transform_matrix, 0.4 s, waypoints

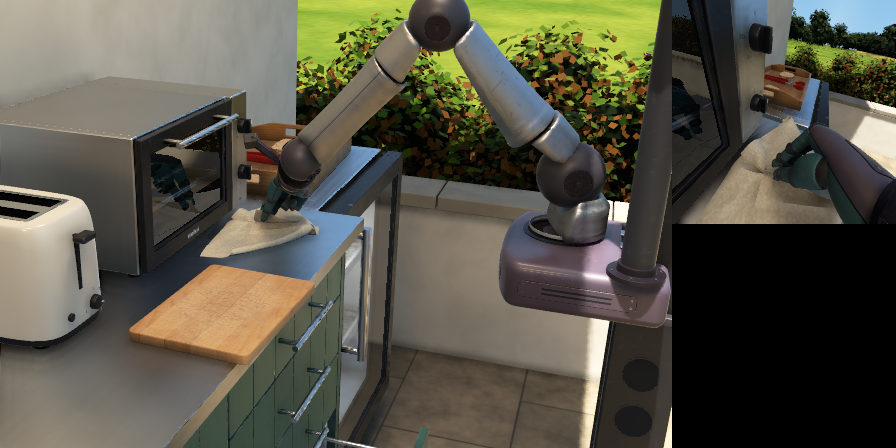R 645 -60 943, 48 -7 -87, 4 -99 11, 0, tips 15 40 126, 25 52 126, 6 51 127, -10 40 64, -22 39 57. Camera 30 1467 1535, 27 -90 -35, -95 -30 3
matrix: 0.876 0.044 0.481 0.645 0.090 -0.993 -0.074 -0.060 0.474 0.109 -0.874 0.943; gripper: 0.000; thumb: 0.015 0.040 0.126; index: 0.025 0.052 0.126; middle: 0.006 0.051 0.127; ring: -0.010 0.040 0.064; little: -0.022 0.039 0.057

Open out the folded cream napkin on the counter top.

matrix: 0.879 0.036 0.475 0.633 0.080 -0.994 -0.073 -0.070 0.469 0.102 -0.877 0.966; thumb: 0.016 0.057 0.121; index: 0.022 0.043 0.123; middle: 0.005 0.042 0.123; ring: -0.010 0.040 0.059; little: -0.021 0.040 0.055
